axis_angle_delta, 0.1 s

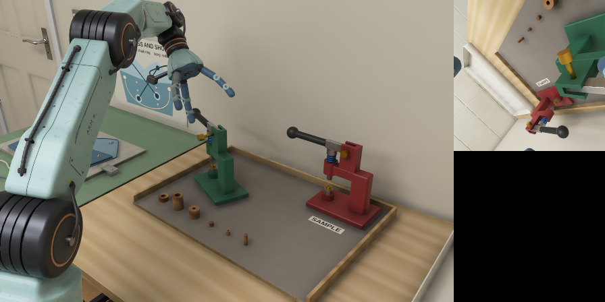R 492 98 269, -25 -63 -74, 95 -1 -32, 142, tips 0 -82 146, 71 41 147, -71 41 147. Base. Camera -285 -564 653, 71 54 -45, 59 -81 -3

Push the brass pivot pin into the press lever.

position: 1.0 -0.6 0.0; rotation: 0.62 -0.33 -0.71 14.3; thumb: 0.0 0.0 0.1; index: 0.0 0.0 0.0; middle: 0.0 0.0 0.0
base: 0.0 0.0 0.0
